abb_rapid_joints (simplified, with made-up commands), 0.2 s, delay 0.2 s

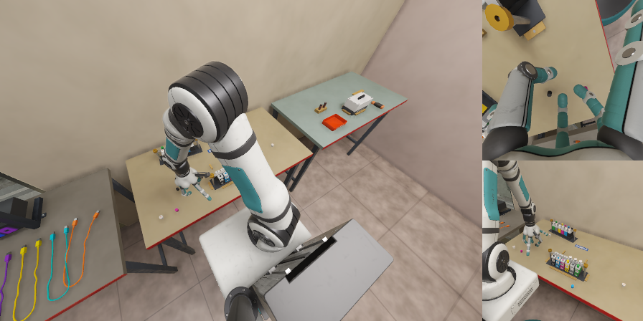R joints -24 23 127 -1 30 -71, 438 166 121, 0 -1 -100, -10 100 -1, 40, tips 0 -28 147, 112 -37 130, 16 22 147, -16 23 147, -113 -37 129. Torso joints 785. Base. Camera 3 149 861, 49 -31 -82, -53 -85 0
MoveAbsJ [-23.8,22.9,126.7,-0.6,30.4,-71.2], v10, fine, tool0;
g_MoveTo 39.7;
Set_thumb [0.0,-27.9,146.8];
Set_index [112.5,-36.5,129.5];
Set_middle [16.5,22.4,146.8];
Set_ring [-16.4,22.5,146.8];
Set_little [-112.5,-36.8,128.9];
Set_torso [785.3];
Set_base [0.0,0.0,0.0];

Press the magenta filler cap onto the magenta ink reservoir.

MoveAbsJ [-35.5,31.8,119.6,0.2,28.4,-69.1], v300, fine, tool0;
g_MoveTo 40.6;
Set_thumb [0.0,-28.5,146.8];
Set_index [112.6,-36.6,129.8];
Set_middle [17.5,23.4,146.1];
Set_ring [-16.7,22.7,146.9];
Set_little [-112.6,-36.9,128.8];
Set_base [0.0,0.1,0.0];
